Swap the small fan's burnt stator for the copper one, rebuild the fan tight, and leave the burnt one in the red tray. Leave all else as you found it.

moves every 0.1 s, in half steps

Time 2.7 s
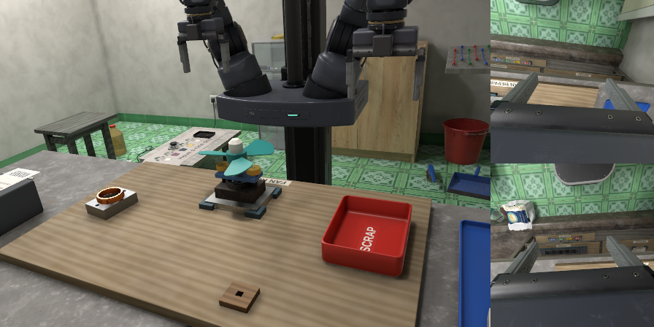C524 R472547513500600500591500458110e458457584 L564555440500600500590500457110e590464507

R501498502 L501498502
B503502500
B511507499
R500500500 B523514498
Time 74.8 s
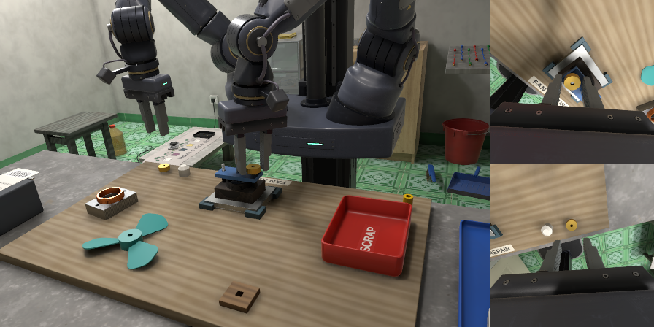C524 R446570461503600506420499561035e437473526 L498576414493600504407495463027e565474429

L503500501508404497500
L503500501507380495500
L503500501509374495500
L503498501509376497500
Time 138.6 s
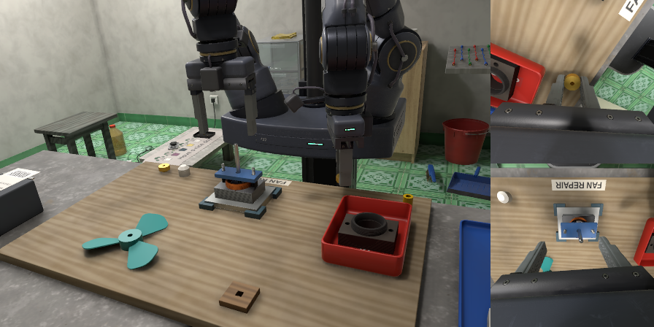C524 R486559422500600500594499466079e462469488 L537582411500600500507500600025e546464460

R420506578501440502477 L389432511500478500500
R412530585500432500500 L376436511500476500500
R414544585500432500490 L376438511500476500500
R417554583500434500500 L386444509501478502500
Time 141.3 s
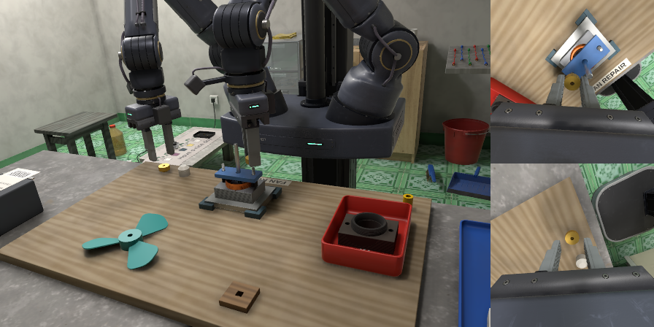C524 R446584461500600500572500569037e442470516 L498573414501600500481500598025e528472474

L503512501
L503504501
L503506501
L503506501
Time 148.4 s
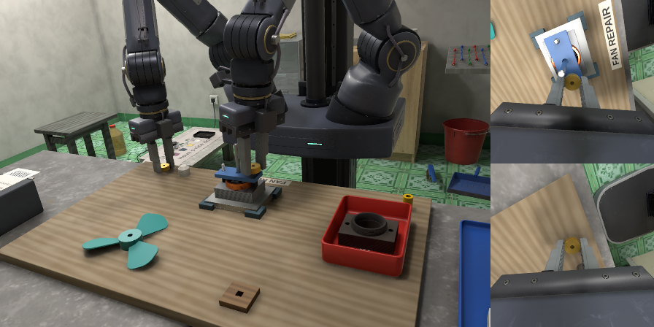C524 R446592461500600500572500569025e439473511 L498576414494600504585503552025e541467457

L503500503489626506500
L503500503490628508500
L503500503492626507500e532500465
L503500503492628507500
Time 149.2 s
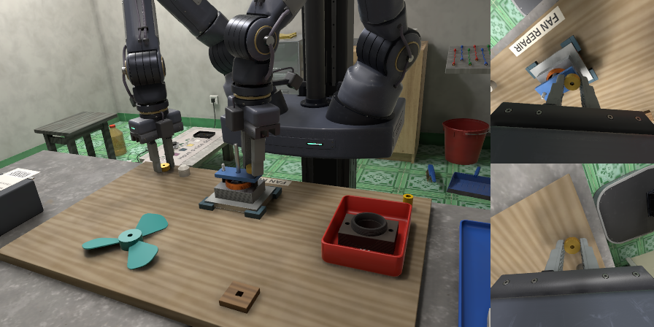C524 R446592461500600500572500569025e439473511 L498576414493600503532505406025e554468443

L503500503493624505500
L503500501491628505500
L503498501491628505500
L503498501491628505500
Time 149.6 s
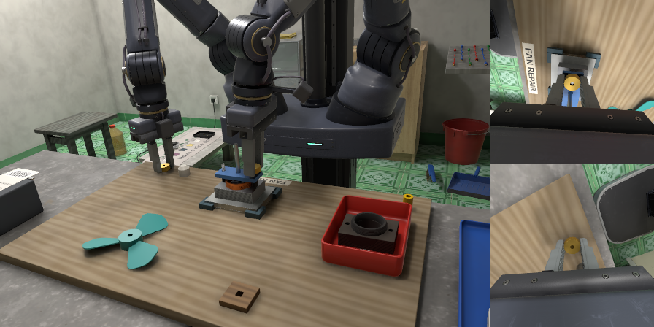C524 R446592461500600500572500569025e439473511 L498576414493600504448500415025e560470436

L503498501491618503511
L503498501493578505500
L503498501495530504500
L503498501497506503500
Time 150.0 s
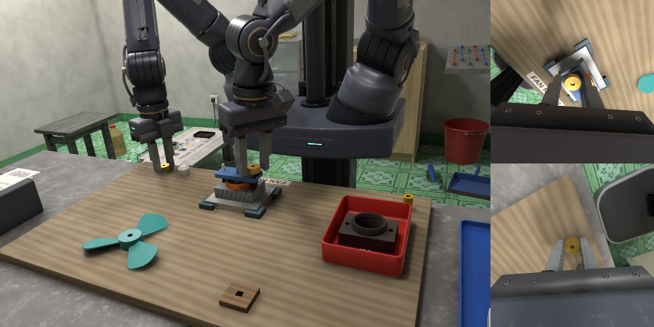C524 R446592461500600500572500569025e439473511 L498576414493600504410496456036e563472432

hold
hold
L501492502504450499500e488490519
L501486502508400497500
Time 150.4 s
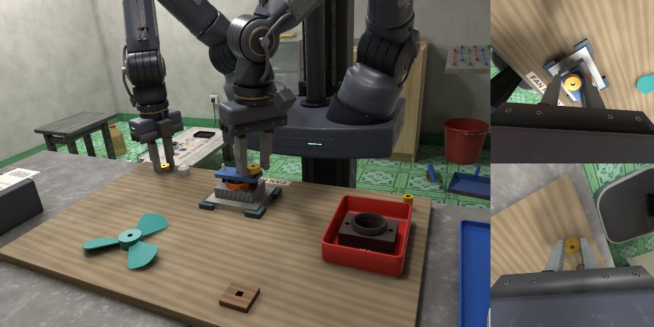C524 R446592461500600500572500569025e439473511 L498576414493600504415496447036e562472433

L501482502507376495500
L503484501509376495500
L506490498509374497500
L509494497509372497500
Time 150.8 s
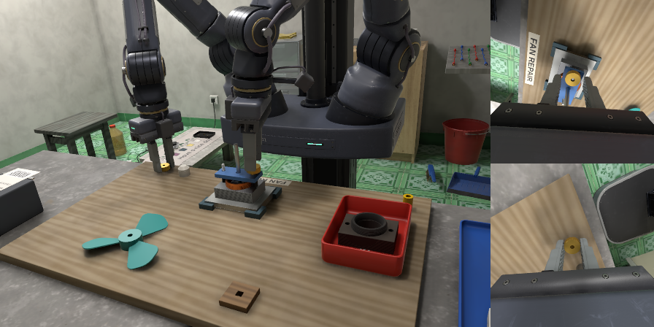C524 R446592461500600500572500569025e439473511 L498573414493600503487502401036e559468440

L511498496509372495500
L508498499509372495500
L504500501509376497500
L503500501509374497500
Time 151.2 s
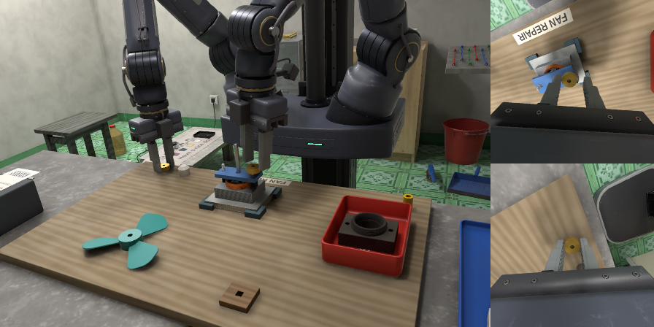C524 R446592461500600500572500569025e439473511 L499573413493600503569507428036e554466447

L503500501509374497500e464496536
L503498501509374495500
L501498502509374495500
L497500503509376497500
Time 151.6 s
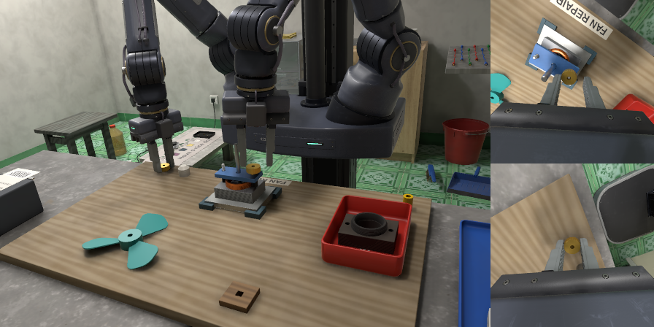C524 R446592461500600500572500569025e439473511 L499573413493600503599507508036e547465454

L495504504509374497500
L494506506509374495500
L496510506509374495500
L499514503509372497500
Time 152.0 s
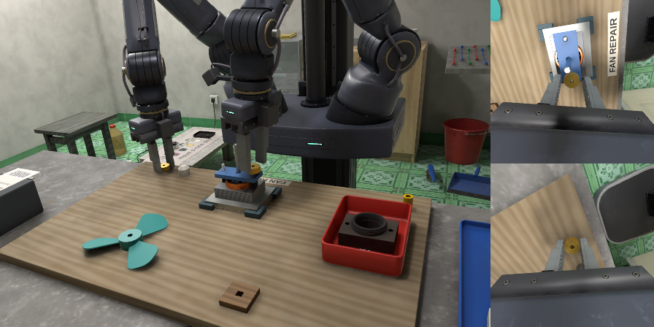C524 R446592461500600500572500569025e439473511 L498574414493600504556501583036e539467461

L502510499508376497500
L503506501507384495477
L503502501505424496500
L503502501502478499500
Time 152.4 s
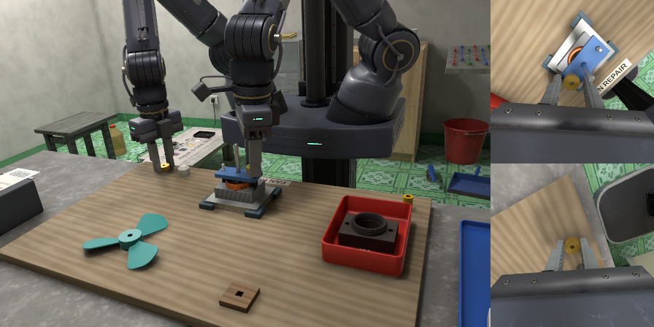C524 R446592461500600500572500569025e439473511 L498576414493600503484496599032e531470467

L504500499497544503500
L503500503493596505500
L503500503491622505500
L503500501491628503500e534490464
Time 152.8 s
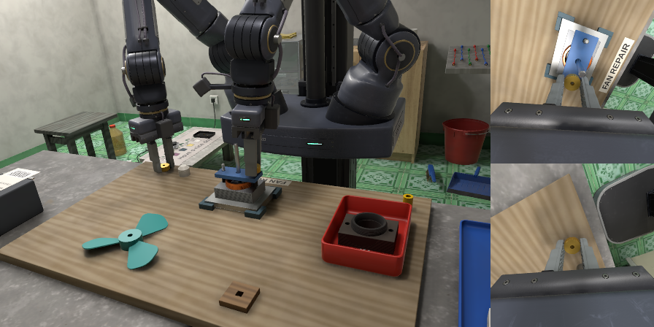C524 R446592461500600500572500569025e439473511 L498576414493600503535499594025e536468462

L503500501491626503500
L503500501491628505500
L503500501490628508500
L503500501490628508500
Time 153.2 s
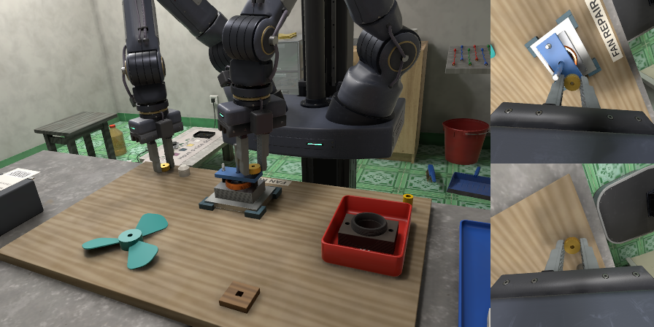C524 R446592461500600500572500569025e439473511 L498577414494600504594504533025e543467455

L503498501490628508500
L503498501490626508500
L503498501492624507500
L503498501492624507500
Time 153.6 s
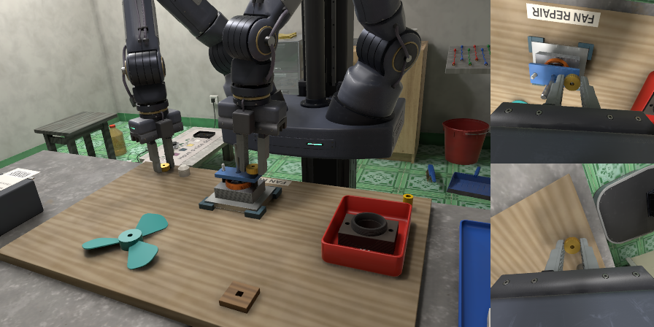C524 R446592461500600500572500569025e439473511 L498577414494600503585506447025e550467448

L503498501494628506500
L503498501494626506500e526506467
L503498501491624505500
L503498501491624505500
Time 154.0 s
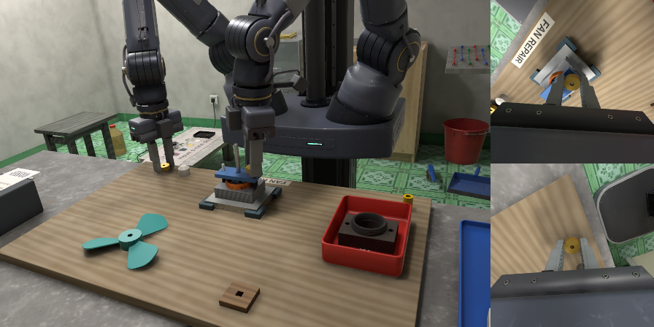C524 R446592461500600500572500569025e439473511 L498577414493600503512504401025e556468441

L503498501491626505500
L503498501491624503500
L503498501489626504500
L503500501489618506511
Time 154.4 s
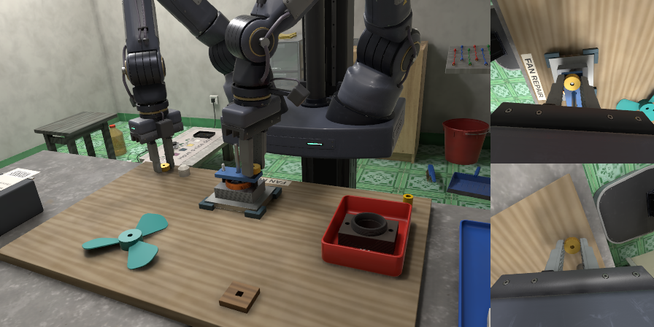C524 R446592461500600500572500569025e439473511 L498577414494600504430499428025e561471434

L503500501493578505500
hold
hold
L501498502
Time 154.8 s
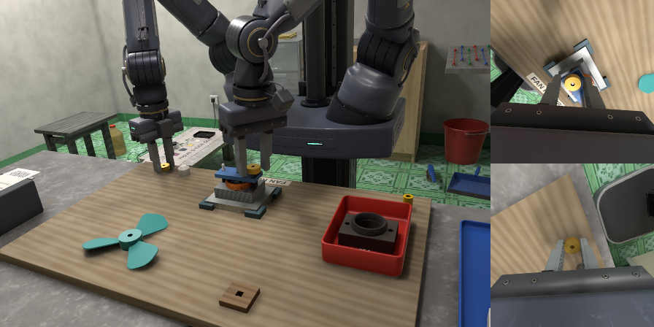C524 R446592461500600500572500569025e439473511 L498577414494600504410496456036e563473432

hold
hold
hold
L503492501504452499500
L503486501508402497500
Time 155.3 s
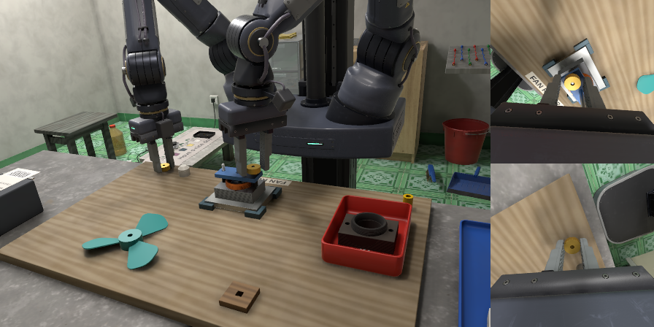C524 R446592461500600500572500569025e439473511 L498576414493600504415496447036e562472432

L501482502508374497500
L503484501508374497500
L506490500509374497500
L509494497511374496500
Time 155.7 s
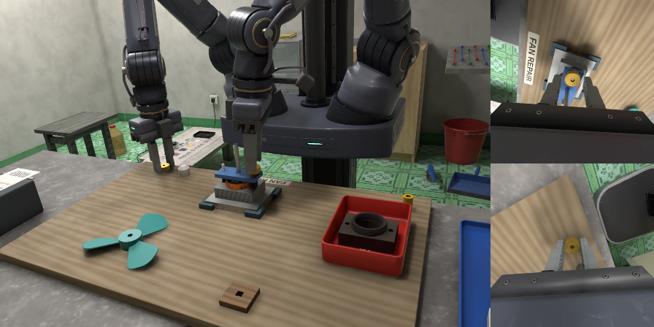C524 R446592461500600500572500569025e439473511 L498573414492600503488502401036e559468440

L509498497509376495500
L508498499509372495500
L504500501509376497500e470492534
L504500501509376497500
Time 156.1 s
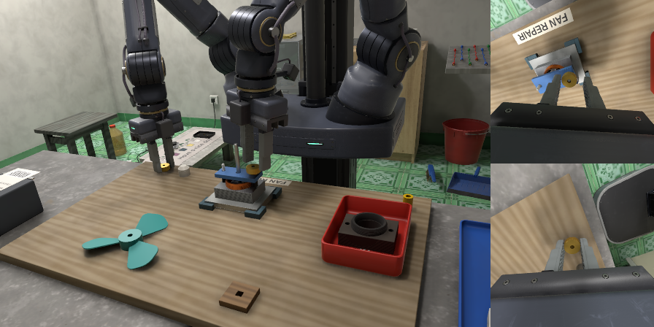C524 R446592461500600500572500569025e439473511 L499573413493600503569507428036e555466446

L503500501509376495500
L501500502509374495500
L499498503509372497500
L497498503509374497500
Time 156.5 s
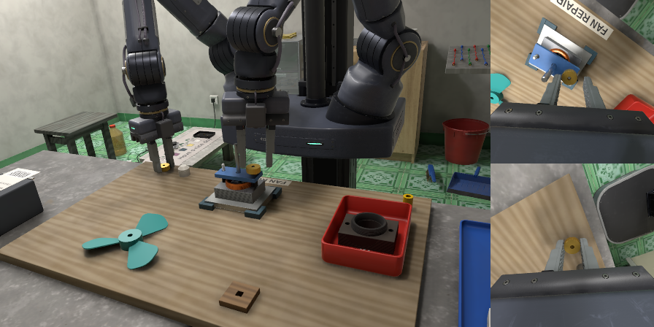C524 R446592461500600500572500569025e439473511 L499573413493600503599507509036e548465453

L496502506509376497500
L493506505509374495500
L497512503509374495500
L501514502509372495500
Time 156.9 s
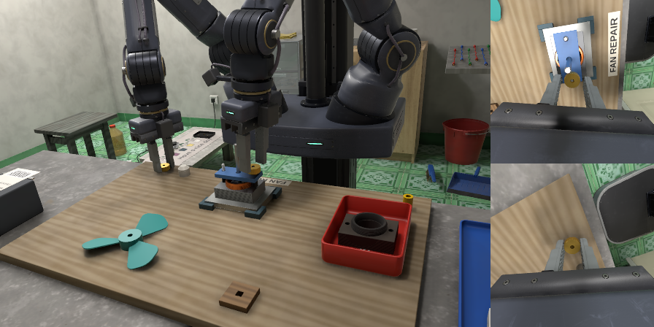C524 R446592461500600500572500569025e439473511 L498575414493600504556501583036e540467460

L503510501508376497500
L503504501508380497477
L503502501506426498500
L503502501502476499500
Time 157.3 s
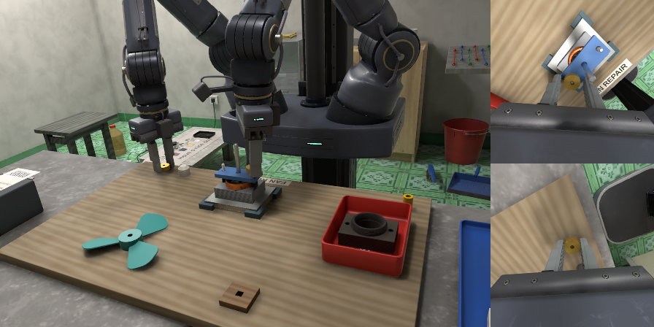C524 R446592461500600500572500569025e439473511 L498576414493600504483495598036e533470466

L503502501496544501500
L503500501492594503500e523492475
L503500501491622503500
L503500501491626505500
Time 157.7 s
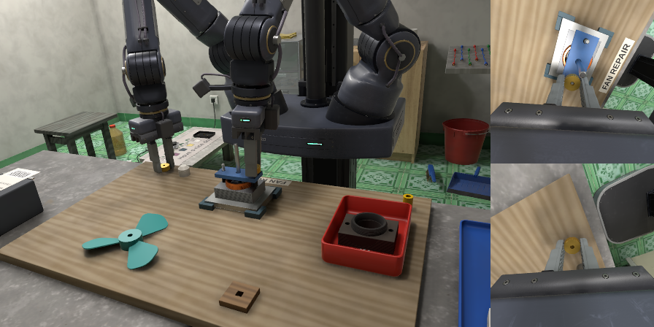C524 R446592461500600500572500569025e439473511 L498577414493600503534499594025e536468462

L503500501491628505500
L503498501491628505500
L503498501489628506500
L503498501490626508500
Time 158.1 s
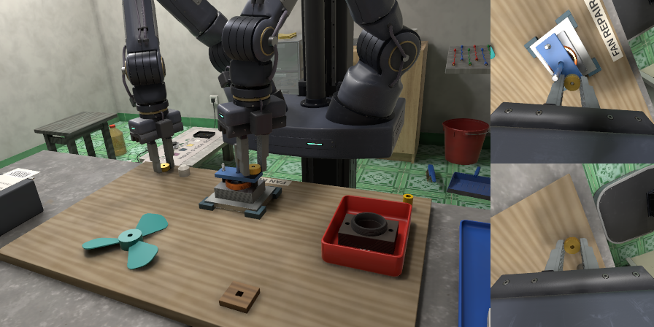C524 R446592461500600500572500569025e439473511 L498577414495600504595504532025e544467454

L503498501490626508500
L503498501493624509500
L503498501493624509500
L503498501493626509500
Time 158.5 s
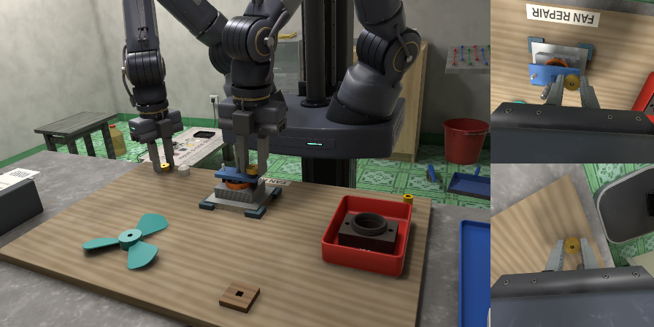C524 R446592461500600500572500569025e439473511 L498577414494600503584506447025e550467447

L503498501492626507500
L503498501492628507500
L503498501491628505500e526510467
L503498501493624505500
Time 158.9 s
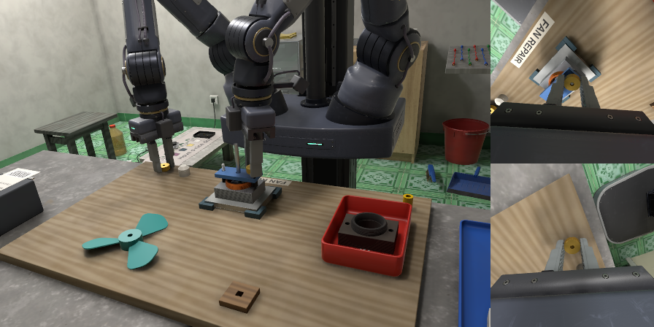C524 R446592461500600500572500569025e439473511 L498577414493600503512504401025e557469440

L503498501491628505500
L503498501491624505500
L503498501489624506500
L503500501489620504511
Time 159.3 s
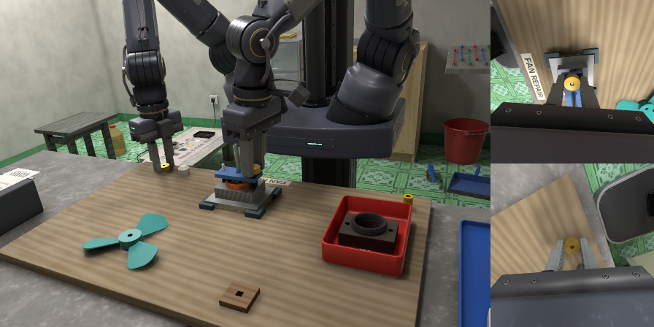C524 R446592461500600500572500569025e439473511 L498577414493600504431498428025e562472433

L503500501492580503500
hold
L503498501497504503500
hold
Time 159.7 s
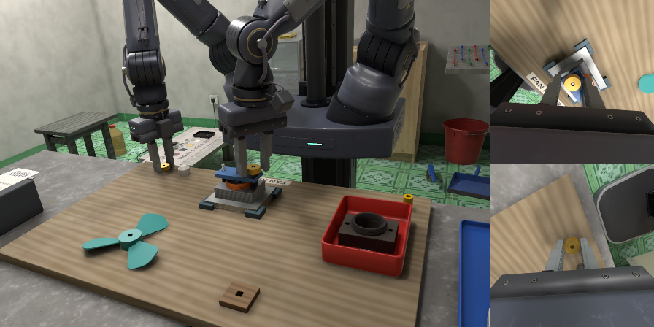C524 R446592461500600500572500569025e439473511 L498577414493600504410496456036e564473430

L501498502
L501500502500500500500
hold
hold
hold
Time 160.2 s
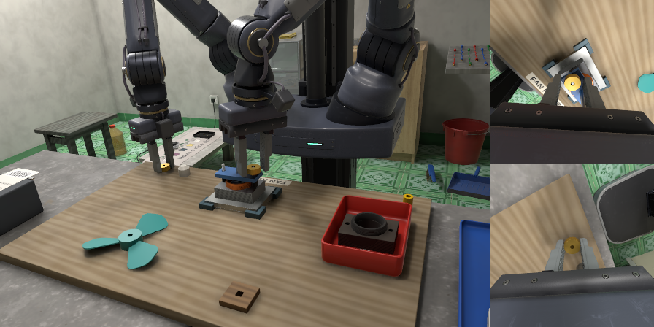C524 R446592461500600500572500569025e439473511 L498577414493600503410495456036e564473431

L503492501504450499500
L503486501508402497500
L501480502509374497500
L503484501509376495500
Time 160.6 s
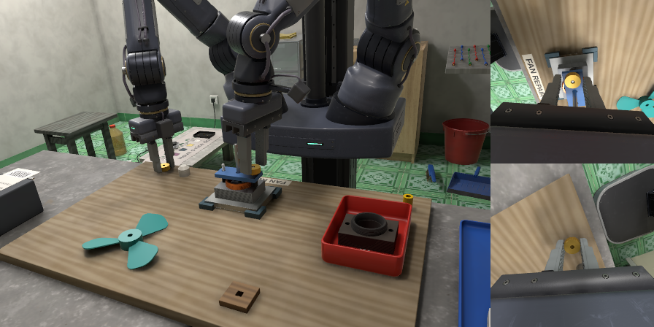C524 R446592461500600500572500569025e439473511 L498575414493600504446499416036e562470435

L504490499509374495500e476482539
L508496497509374495500
L509496497508374497500
L510498498509376497500
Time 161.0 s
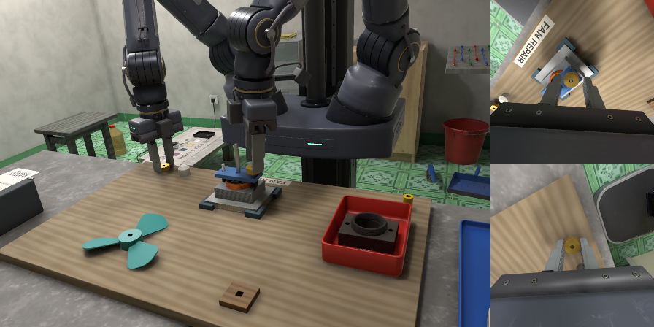C524 R446592461500600500572500569025e439473511 L499574413493600503532505405036e557467442

L506498500509376497500
L503500501509374495500
L501500502509374495500
L501500502509374497500
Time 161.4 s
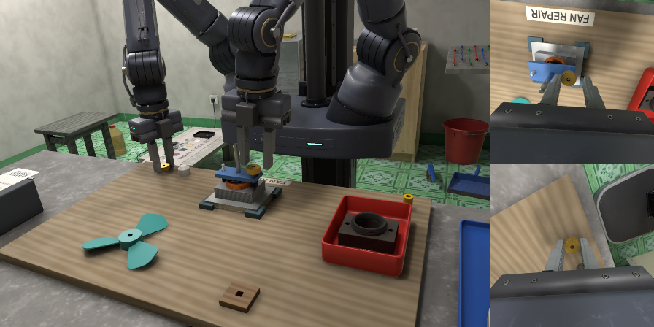C524 R446592461500600500572500569025e439473511 L499574413493600503593508465036e552466448

L501498502509376497500
L499498503509374495500
L496502506509374495500
L493508505508376497500
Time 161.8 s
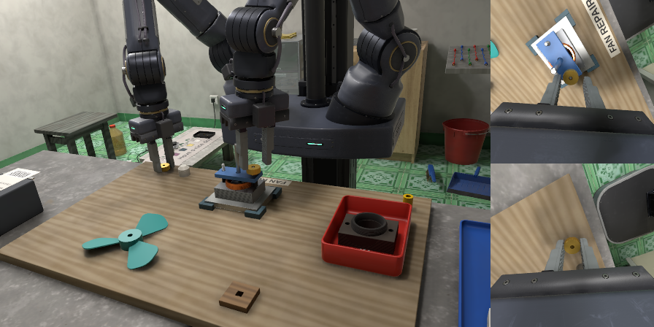C524 R446592461500600500572500569025e439473511 L499574414493600504586504550036e545466455

L495512504508374497500e450514539
L501514502509374497500
L503510501509374497500
L503504501509382497477
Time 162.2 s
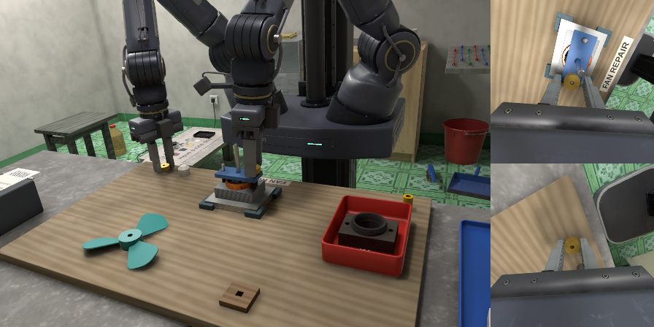C524 R446592461500600500572500569025e439473511 L498576414493600503515498599036e536469463

L501502502505424496500
L503502501502476499500
L503500501496544501500
L503500503492596503500
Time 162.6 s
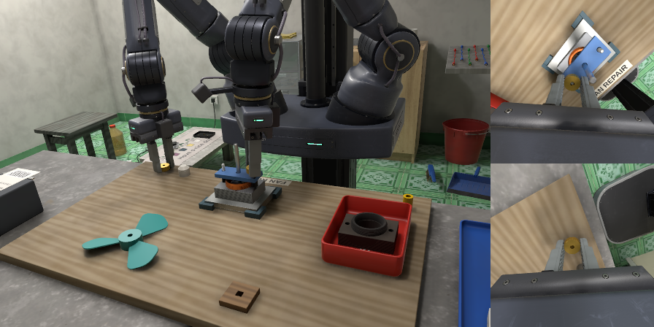C524 R446592461500600500572500569025e439473511 L498577414493600503494496600025e534470465

L503500503491620505500
L503500501491626505500
L503500501491628505500
L503500501491626505500
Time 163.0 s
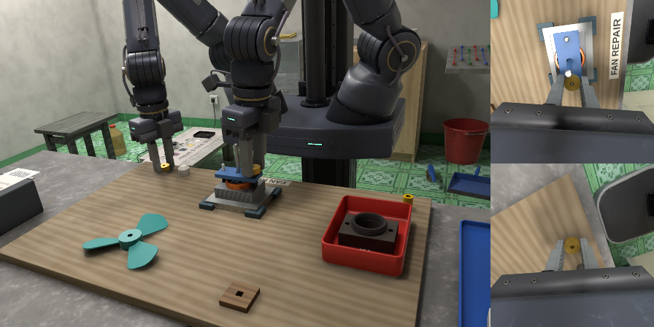C524 R446592461500600500572500569025e439473511 L498577414493600504571502570025e541467457

L503500501489628506500
L503498501489626506500
L503498501490626508500
L503498501492626507500
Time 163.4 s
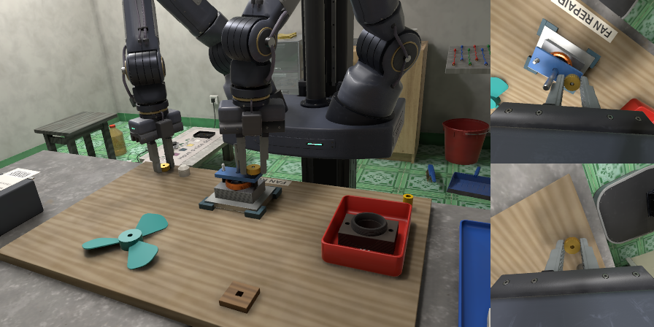C524 R446592461500600500572500569025e439473511 L498577414495600503599506487025e548467449

L503498501493624509500
L503498501493624509500
L503498501492626507500
L503498501494626506500
